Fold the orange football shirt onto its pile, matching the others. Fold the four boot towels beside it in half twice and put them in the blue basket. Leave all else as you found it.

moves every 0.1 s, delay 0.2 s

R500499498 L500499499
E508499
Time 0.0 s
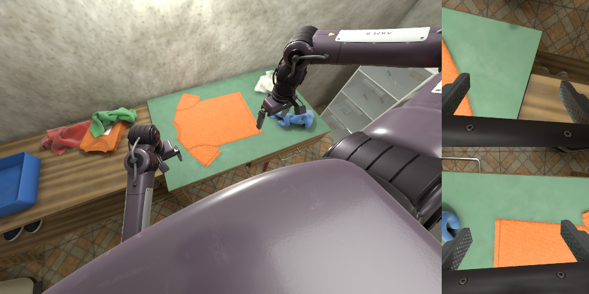C561 R549628352500600500413500451110e603531310 L445650313500600500413500451110e447617225 E471561

E529496
E560493
E593489
E620485
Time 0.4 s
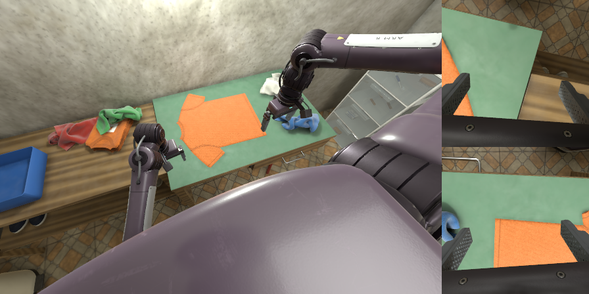C560 R561628346500600500408500461110e611531298 L454650318500600500408500461110e447617231 E477560

E639483
E648482
E645482
E631484
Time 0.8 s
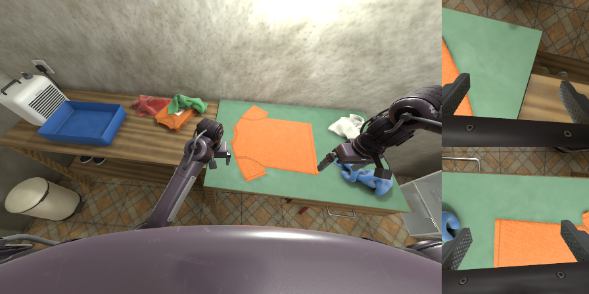C556 R617629284500600500403500524110e628533216 L515652327500600500403500524110e456619261 E514555

E607487
E575491
L498500500
hold
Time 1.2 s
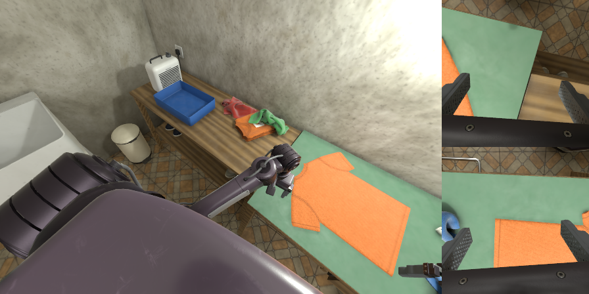C553 R628630229500600500422500562110e610534163 L553653311500600500422500562110e473620275 E538552

hold
hold
hold
hold
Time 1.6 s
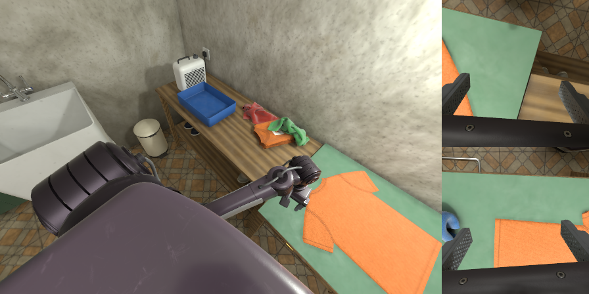C552 R628631221500600500426500567110e606534156 L558653308500600500426500567110e475620277 E542552

hold
E496500
E480501
E454503
E422506
E393508
E369509
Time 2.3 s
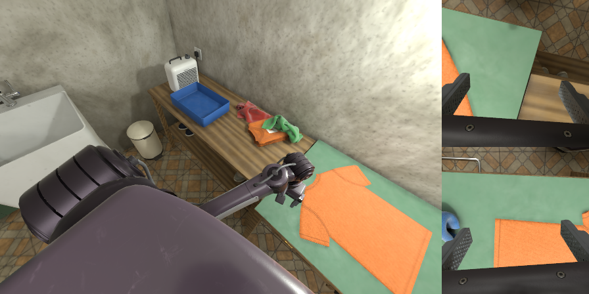C552 R628630236500600500418500558110e614534169 L548653314500600500418500558110e470620274 E535552

E352510
E343511
E343511
E352510
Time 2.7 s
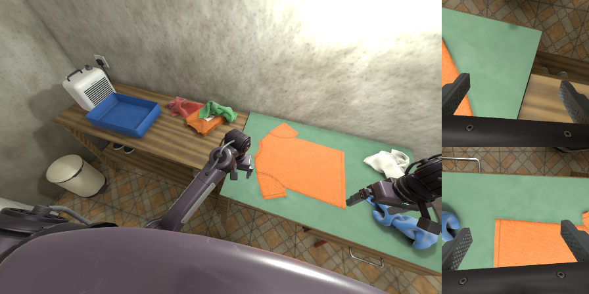C555 R604630306500600500400500504110e628533242 L495652328500600500400500504110e451619251 E503555

E370509
E396507
E427505
E459503
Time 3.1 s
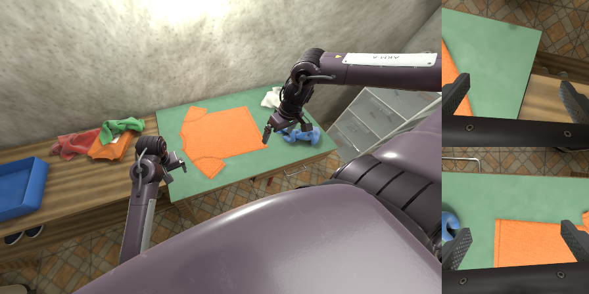C557 R539629354500600500417500444110e597532317 L438651307500600500417500444110e448618220 E466557

hold
hold
hold
hold
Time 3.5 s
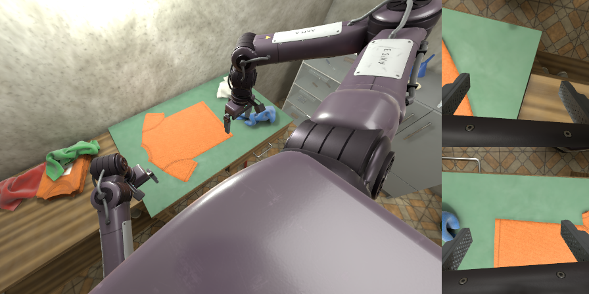C558 R515629360500600500429500429110e579532334 L425651294500600500429500429110e451618210 E455558

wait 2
B500499500
B502493497
B505483493
B507473489
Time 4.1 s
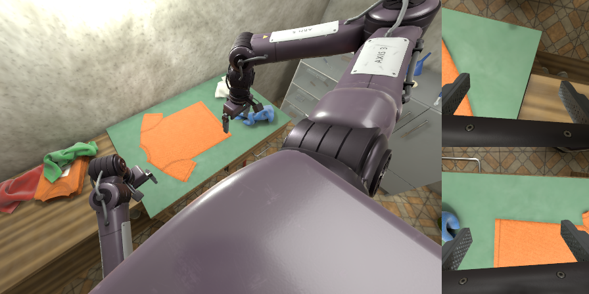C558 R515628360500600500429500429110e579532335 L425651294500600500429500429110e452618211 E455558

B509464486
B511456483
B513451481
B514449480
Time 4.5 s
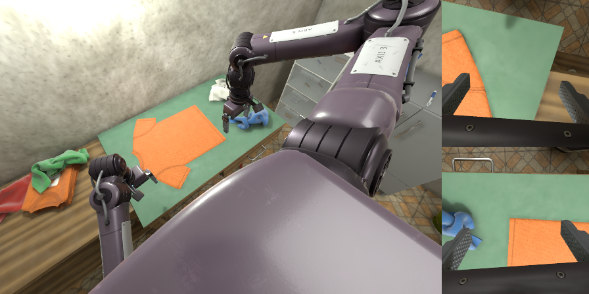C558 R515628361500600500429500429110e581532337 L425651295500600500429500429110e453618214 E455558

B513448479
B513449480
B512453482
B511459484
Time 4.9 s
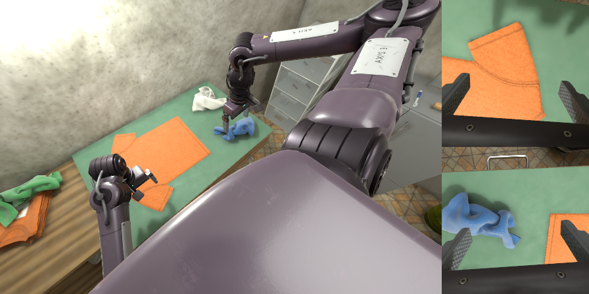C558 R515629360500600500429500429110e578532334 L425651294500600500429500429110e452618210 E455558

B508466486
B506475489
B504485494
hold
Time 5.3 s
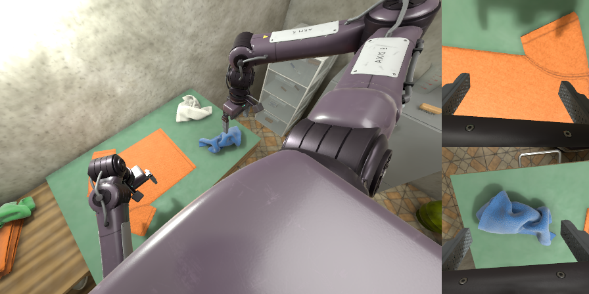C558 R514629359500600500429500429110e579532334 L424651293500600499429500429110e452618210 E455558

hold
hold
hold
hold
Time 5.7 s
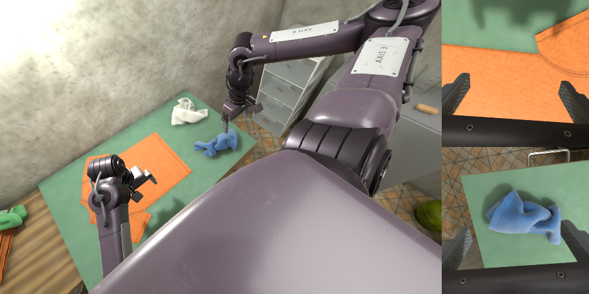C558 R515628360500600500429500429110e579532335 L425651294500600500429500429110e452618210 E455558

hold
hold
hold
hold
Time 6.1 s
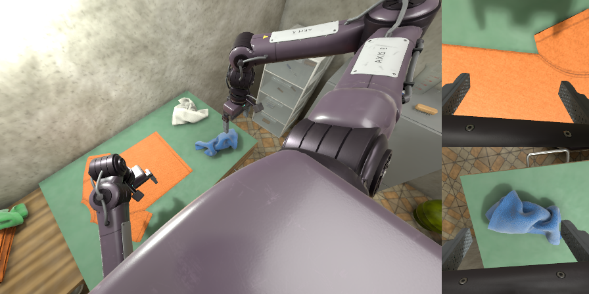C558 R515629360500600500429500429110e578532334 L425651294500600500429500429110e451618210 E455558

hold
E503500
E520501
E551502
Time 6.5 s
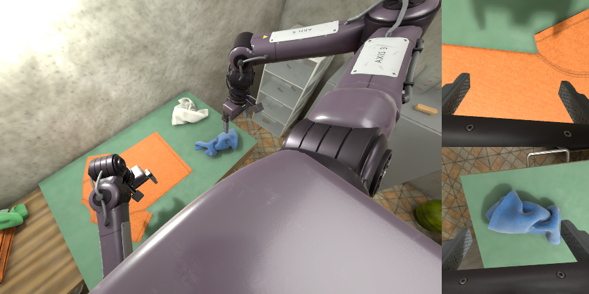C558 R515628360500600500429500429110e578532335 L425651294500600500429500429110e452618211 E455558

E585504
E611505
E622505
E617505
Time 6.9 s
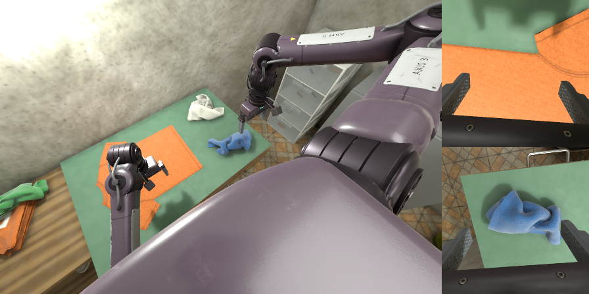C559 R545628353500600500415500448110e600532313 L442651310500600500415500448110e448618223 E469559

E595504
E560503
hold
hold
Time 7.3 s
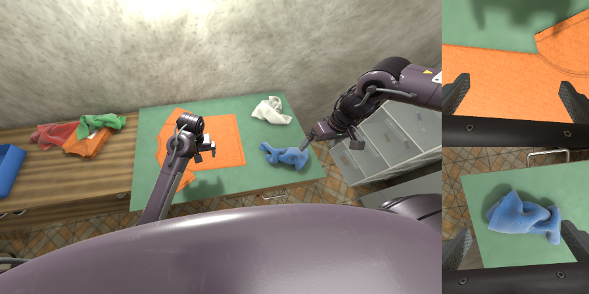C560 R596628319500600500400500493110e626531258 L484651329500600500400500493110e449617248 E496560

hold
hold
hold
hold
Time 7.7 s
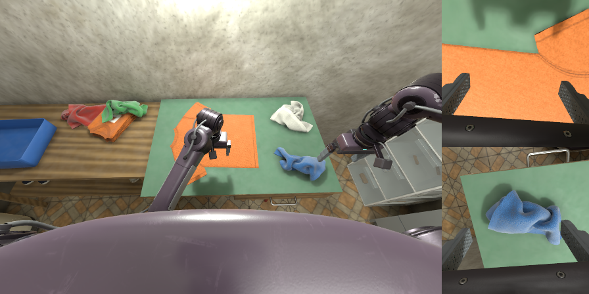C560 R601628312500600500400500500110e628531249 L491651330500600500400500500110e450617251 E500560

hold
R499499499
R499500500501498500500
R499502502503497501500
R499504504504495501500
R499505506505493501500
R498506508507492502500
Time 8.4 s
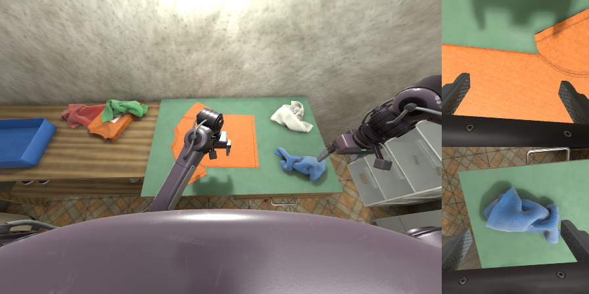C560 R601629314499600503400499495110e628533248 L491651330500600500400500500110e450617251 E500560

R498508510508491502500
R498509512509489501500
R497510514510488500500
R496511515512487500500
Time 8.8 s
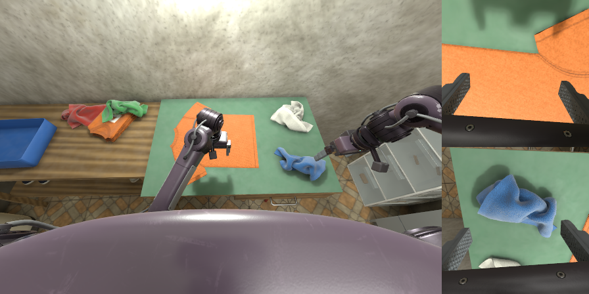C560 R600634320495599516402498478110e629540244 L491650330500600500400500500110e450617251 E500560

R495511516513487499500
R494511517513486497500e498527490
R493511518513486495500e497526491
R491511520514486495500e495532489
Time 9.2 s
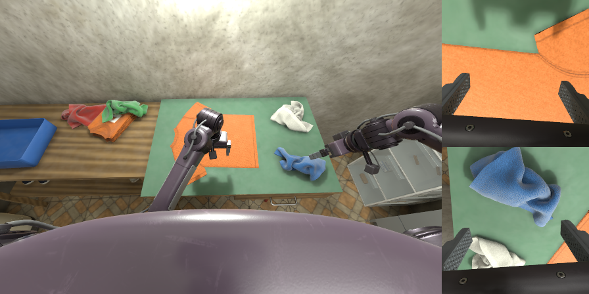C560 R598639328492594533409507458110e629553239 L491651330500600500400500500110e450617251 E500560

R490512520514486494500e492537489
R488512520513487492500e489540491
R485510520513487490500e485541493
R483510519512488489500e482541494
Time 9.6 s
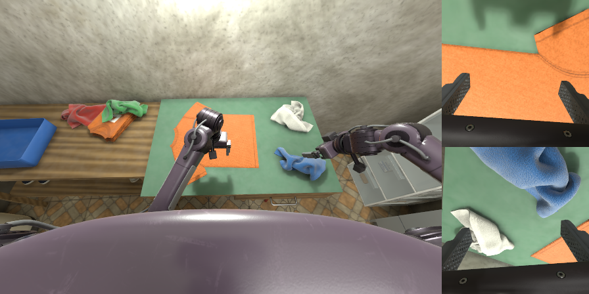C560 R594644336493588547419523445110e626568234 L491650330500600500400500500110e450617251 E500560

R482510519510489488500e479541497
R480509518508489487500e476540500
R480508517506490486500e474539501
R481508515504492485500e471537503
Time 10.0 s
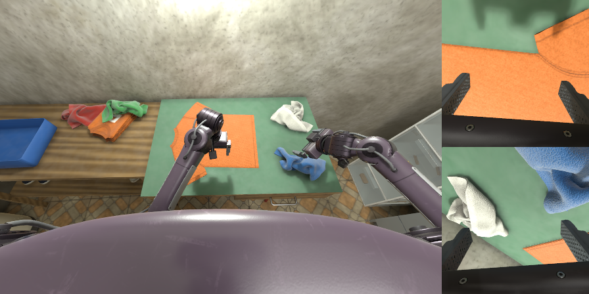C560 R586650346499580560438547437110e617586232 L491651330500600500400500500110e450617251 E500560

R483508513502494485500e469535504
R485508510499495486500e467532505
R487508506496496486500e466529506
R488510502493497487500e465526507
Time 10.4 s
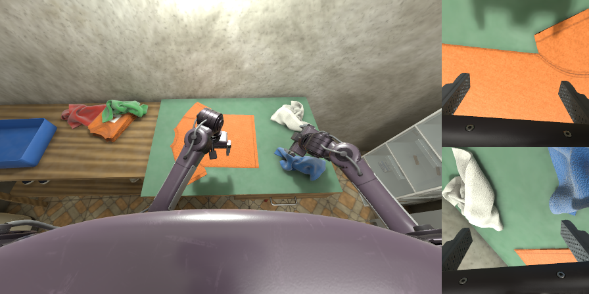C560 R580653351509578561454558433110e604601234 L491651330500600500400500500110e450617251 E500560

R487512497490497489500e464523508
R485512493487496491500e465520509
R482513489485495494500e465517510
R479512486484494496500e466514509
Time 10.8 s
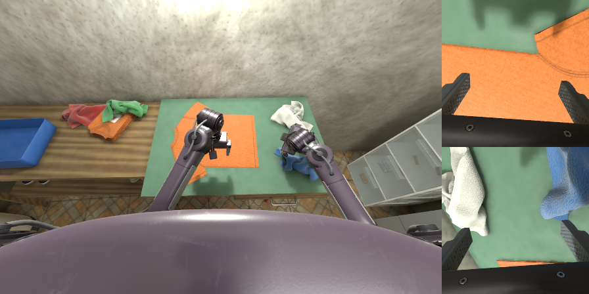C560 R573660350520586547468551420110e588611237 L491651330500600500400500500110e451617251 E500560

R475511484484494498500e467511509
R472510483484493500500e469509509
R470508483485491502500
R469505484486491504500
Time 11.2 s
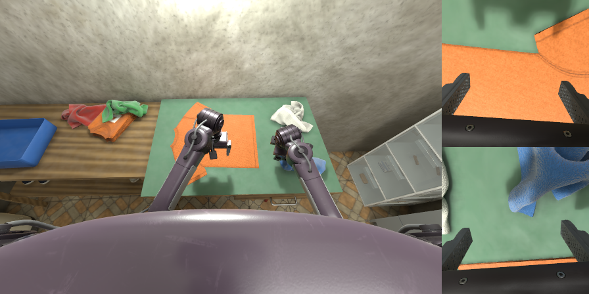C560 R562665343517595527478530407110e574617240 L491651330500600500400500500110e451617251 E500560

R470503484487491505500
R471502485488492505500
R473500487490493505500e481501508
R476499489492493505500e486501507
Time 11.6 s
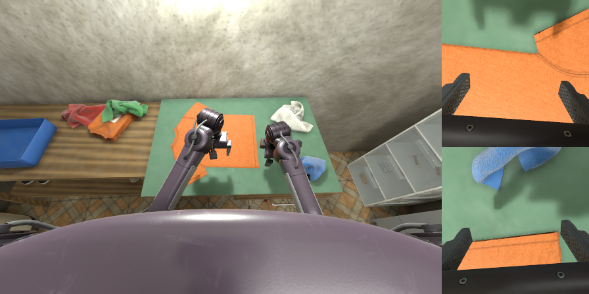C560 R549666337508599509489510401110e562619242 L491651330500600500400500500110e451617251 E500560

R480499490494494505500e488500505
R485498492495495504500e490500504
R490498495497497502500e493500504
R495499497498499501500
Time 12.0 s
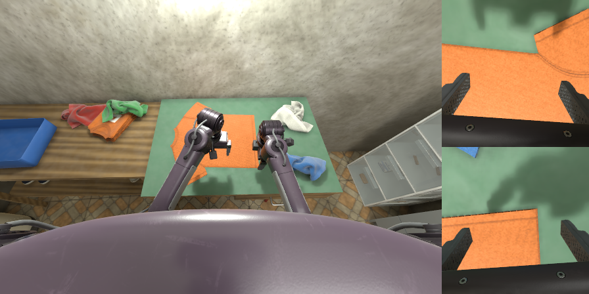C560 R542666333501600501497501400110e557619244 L491651330500600500400500500110e451617251 E500560

hold
hold
hold
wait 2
R500499498
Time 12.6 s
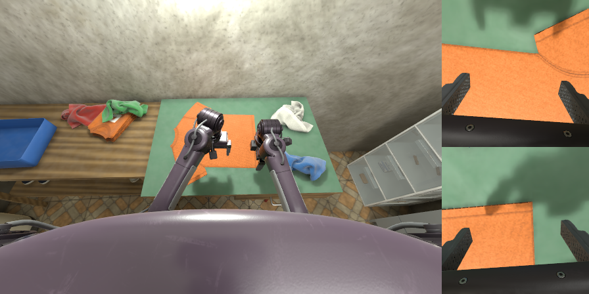C560 R541666333500600500498500400110e556619244 L491650330500600500400500500110e451617251 E500560

hold
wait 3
L498501500501500500500
L495504501502500501500
L490508502504501502500
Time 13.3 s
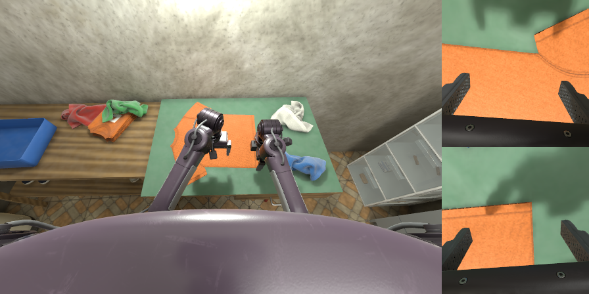C560 R541666333500600500498500400110e556619244 L491651330500600501400500500110e451617251 E500560

L486512504506502502500
L480516505507504503500
L475518504508509505500e471501494
L473518500507515505500e470500491
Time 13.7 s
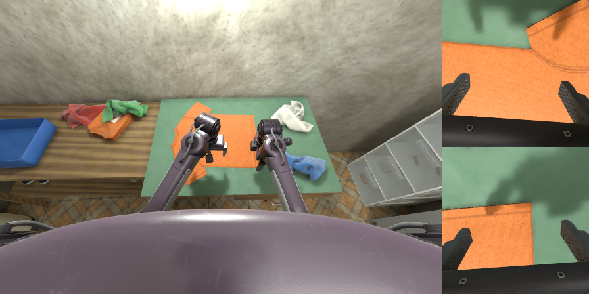C560 R541666333500600500498500400110e556619244 L483657332495599510400495505110e444618249 E500560

L477514495503520504500e480500487
L483508491500523504500e490500487
L487505489498524504500e495501487
L489504487496525503500e499501488
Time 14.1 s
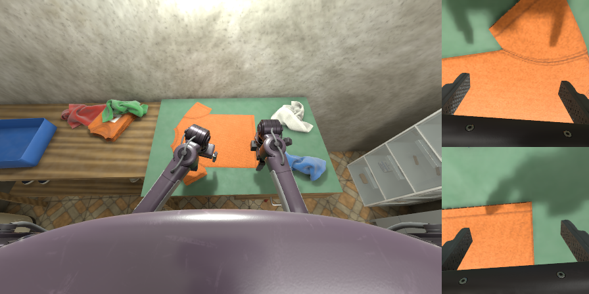C560 R541666333500600500498500400110e556619244 L475663330493599515407488535110e435618244 E500560

L490502486495526502500e501501488
L491502486495527502500e503501487
L490502485495527501500e503501487
L490501485495527501500e503500488
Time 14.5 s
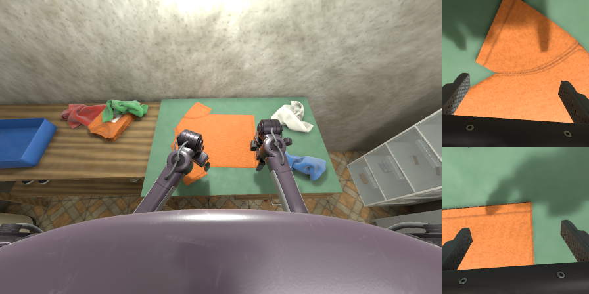C560 R541666333500600500498500400110e556619244 L471664325495599511426489566110e434619237 E500560

L490502485496526501500e502500488
L490502486496525501500e502500488
L491501486496524500500e503499489
L491501487497522500500e502499490
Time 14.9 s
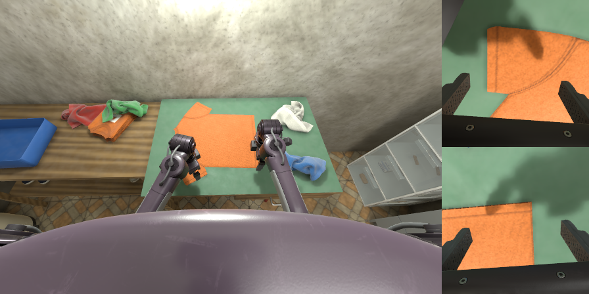C560 R541666333500600500498500400110e556619244 L466665319497600506457494590110e435619231 E500560

L492501488497520500500e501499491
L493501489498518500500e502499493
L494500490498515500500e502499493
L494500492498511500500e501500496
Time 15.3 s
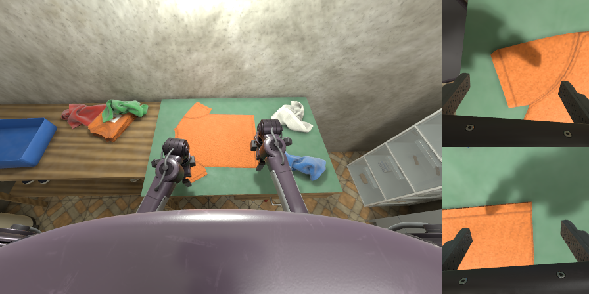C560 R541666333500600500498500400110e556619244 L463666314499600502487498599110e436618227 E500560

L496500494499508499500e501500498
L498500496499506499500
L499500498500503500500
R500499499
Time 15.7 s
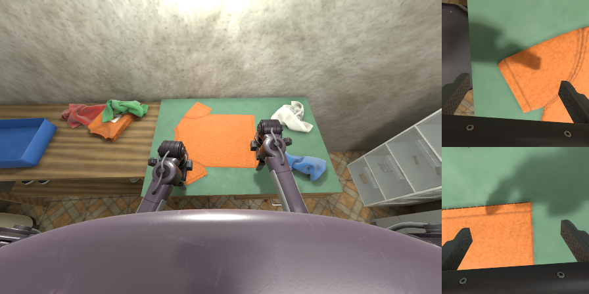C560 R541666333500600500498500400110e556619244 L461666311500600500502500600110e437618225 E500560

hold
L500499499
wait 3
L500499499
L500499498
hold
hold
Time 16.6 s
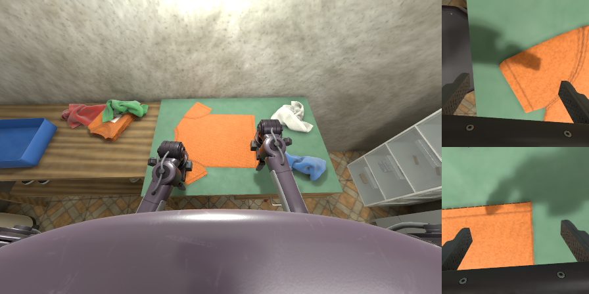C560 R541666333500600500498500400110e556619244 L461666311500600500502500600110e436618224 E500560

hold
R500503500501499500460 L500503500500500500460
R501508500501499500460 L500507501500500500460
R501511499500500500460 L500510502500500500460
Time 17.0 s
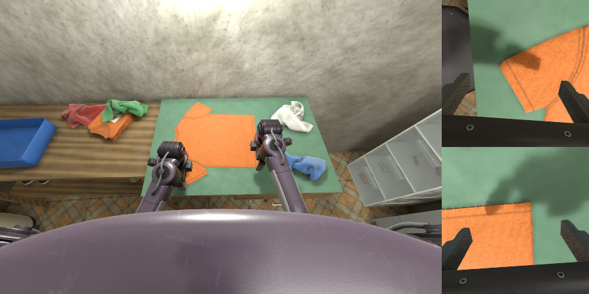C560 R541667333500600500499500400110e556619244 L461667311500600500502500600110e436618224 E500560

R501512500 L500512503
R501513501500500500460 L500513503500500500460
R501513501501500500460 L500514503500500500460
R501513500501500500470 L499514502500500500463
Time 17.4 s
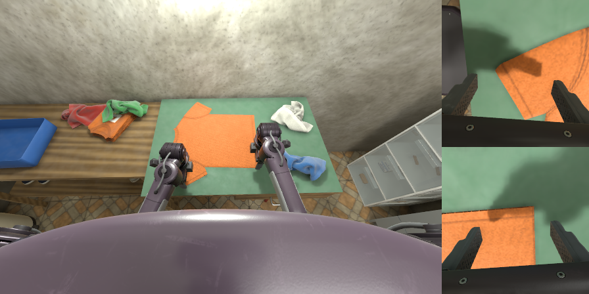C560 R541672333500600500498500400070e555619244 L461672312500600500502500600077e438618225 E500560

R501513500 L499513502
R500511500 L500511501
R500508500 L500508501
L500504500
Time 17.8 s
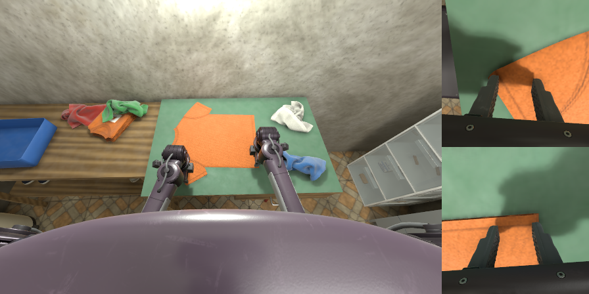C560 R541678334500600501498501400040e554619244 L460678314500600499502501600040e440618226 E500560

hold
R500499499
hold
R500500499
R500501499 L500501500
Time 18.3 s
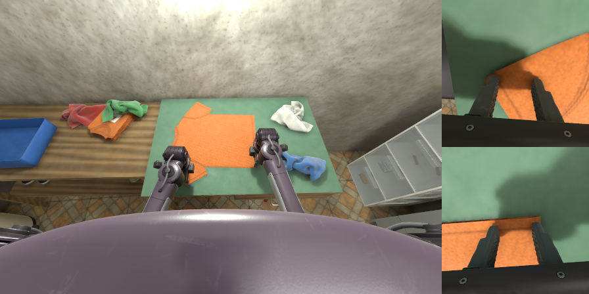C560 R541679334500600501498501400040e554619244 L460679314500600500502500600040e440618226 E500560

R500502499 L500502500
R500502499 L500502499
R500502499 L500502499
R500502499 L500503499
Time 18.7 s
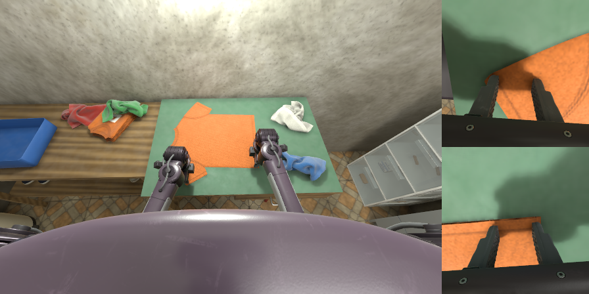C560 R541680334500600501498501400040e554619244 L460680314500600500502500600040e440618226 E500560

L500503499
hold
R500502499500500500492 L500503499500501500491
hold
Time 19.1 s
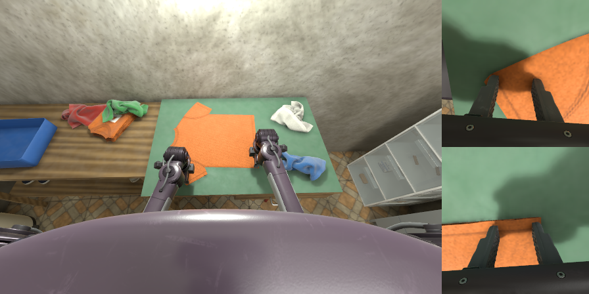C560 R541680334500600501498501400040e554619245 L460680314500600500502500600040e441618227 E500560

R500502499
L500502499
hold
hold
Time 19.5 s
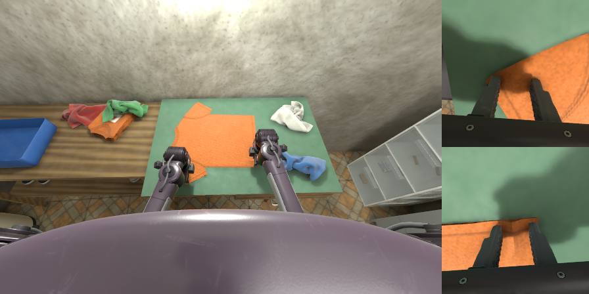C560 R541680334500600501498501400032e554619245 L460680315500600500502500600032e441619227 E500560

R500502499499500500493 L499503498500500501494
hold
R500502499500500500493 L500503499499500500493
hold
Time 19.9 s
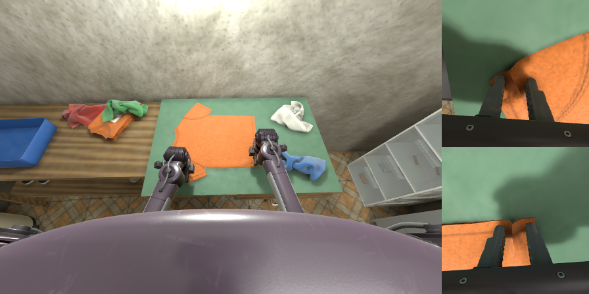C560 R541680335500600501498501400019e554619245 L460680314500600500502500600020e440618227 E500560

R501502498500500500493 L500502498500500500492
hold
L499503498
hold
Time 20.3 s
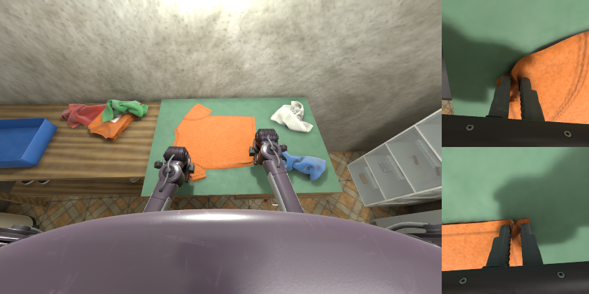C560 R542680334500600501498501400012e554619245 L461680314500600500502500600012e441618227 E500560

R500503498499500500496 L499503498499500500496
hold
R500502498500500500495 L500502498500500500495
L500503498
R500503498
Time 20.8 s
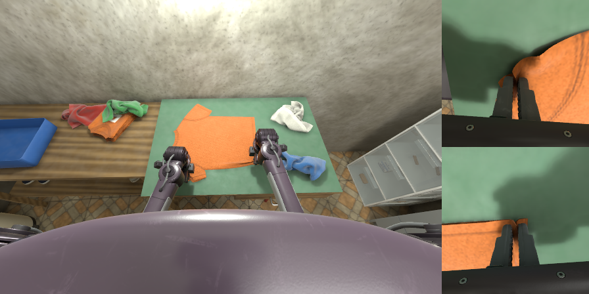C560 R541680335500600501498501400004e554619245 L460680315500600500502500600002e441618227 E500560

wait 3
R500502498
hold
hold
R500498495 L499498495
R500494491 L499494491
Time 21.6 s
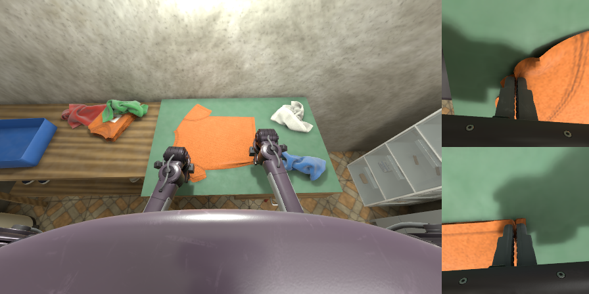C560 R541680334500600501499501400004e554619245 L460680315500600500502500600002e441618227 E500560

R500493488 L500493487
R500494486 L500495485
R500496484 L500497484
R500498483 L500498484
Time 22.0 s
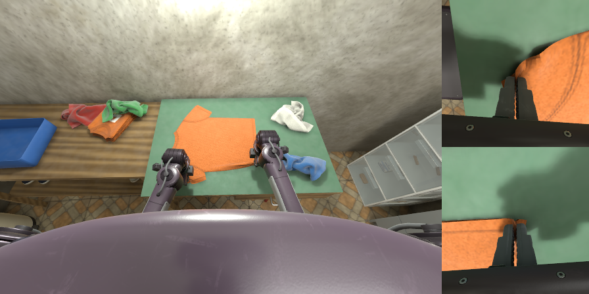C560 R541678329500600501498501400004e555619240 L460678309500600500502500600002e439618222 E500560

R500499482 L499499482
R500500480499500499500 L499500480
R500500478 L500500478
R499499478 L500499478499500501500
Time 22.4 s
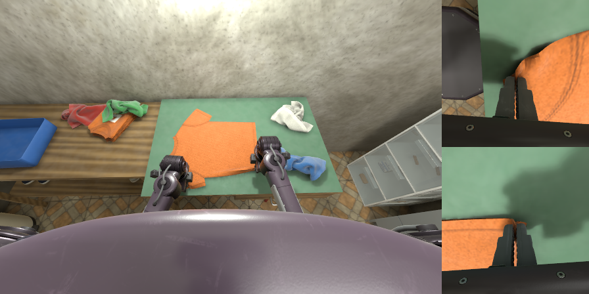C560 R541677321501600500499500400004e557619233 L460678301500600500502500600002e437616215 E500560

R499499478 L499499477
R500499477 L499500477
R500500477 L500500477
R500500477 L500500477
